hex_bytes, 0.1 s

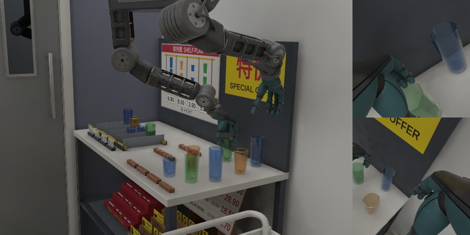R 297 249 1318, -24 97 3, 65 14 74, 96, tips 15 -12 123, 21 106 124, 4 106 125, -13 107 122. L 218 431 1597, 0 100 0, -85 0 -53, 65, tips 15 -7 125, 24 -86 125, 6 -87 125, -10 -40 66. Base. Camera 519, 0 20 98, 100 -1 0

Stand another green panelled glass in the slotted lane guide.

8008008008008008000008008008008008008008008008008008008008008008008008008005808007E180080082180080081F800800800800800800800
